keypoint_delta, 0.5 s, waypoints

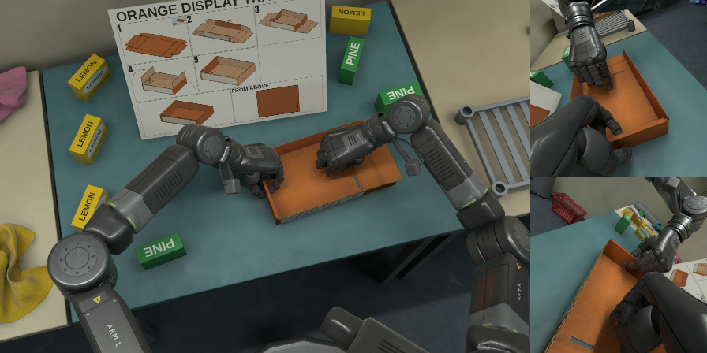R 150 1146 466, -19 98 -4, -94 -19 -27, 0, tips 21 44 80, 17 51 125, 6 44 75, -10 41 66, -23 39 60. L 13 1139 420, 13 95 -28, -91 0 -41, 4, tips 16 -30 124, 17 -53 122, 7 -45 62, -10 -44 55, -22 -42 50. Base. Camera 1939, 1 93 37, 100 -1 0

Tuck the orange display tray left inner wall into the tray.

R497473502507501499506502499t500500500i499505501m500500500r500500500l500500500 L509464487469508521507507539t499511500i498480503m500501511r500504511l501502508 B500500501
